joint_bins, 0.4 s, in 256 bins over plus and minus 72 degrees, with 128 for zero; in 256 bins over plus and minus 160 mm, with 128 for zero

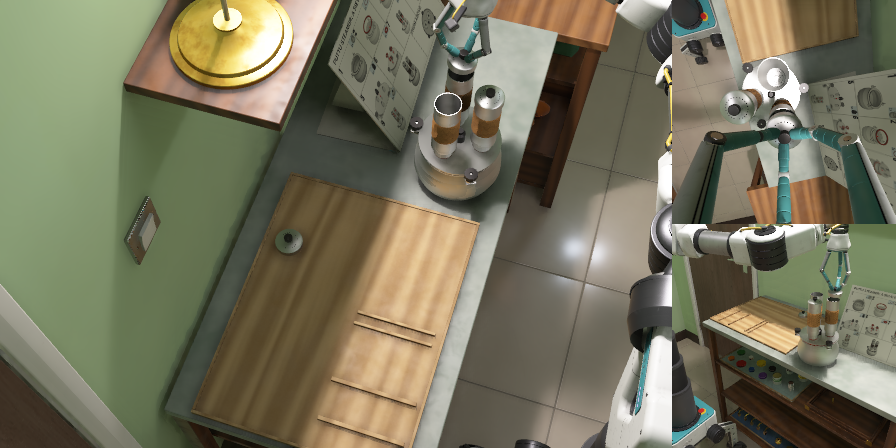R joints 79 87 -64 78 -95 102 -146, 428 -626 336, 3 -2 -100, 71 -70 3, 12, tips 0 -12 199, 10 8 199, -10 5 199. Torso joints 473. Base. Camera 277 490 1747, 17 -44 -88, -96 -29 -4

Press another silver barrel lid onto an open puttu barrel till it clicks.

125 132 126 143 122 121 138 0 128 129 127 128 126 128 129 128 128 128 128 128 128
